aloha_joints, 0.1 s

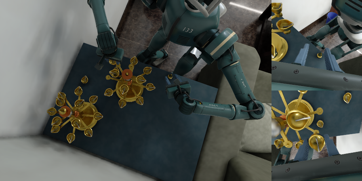R joints 116 24 -93 86 -67 100 31, 463 -85 271, 0 0 -100, 53 -85 0, 40. L joints 82 73 -76 122 -39 79 -72, 290 163 194, -38 -69 -61, -87 49 -1, 41. Torso joints 239. Base. Camera 596 225 1120, -13 -15 -98, -74 68 0
[1.431, 1.270, -1.319, 2.132, -0.681, 1.371, -1.259, 0.37, 2.024, 0.426, -1.616, 1.499, -1.171, 1.739, 0.535, 0.36, 0.239, 0.000, 0.000, 0.000]

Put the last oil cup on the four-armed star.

[1.325, 1.268, -1.369, 2.181, -0.785, 1.359, -1.380, 0.37, 2.079, 0.336, -1.570, 1.475, -1.104, 1.776, 0.625, 0.27, 0.239, 0.000, 0.000, 0.000]
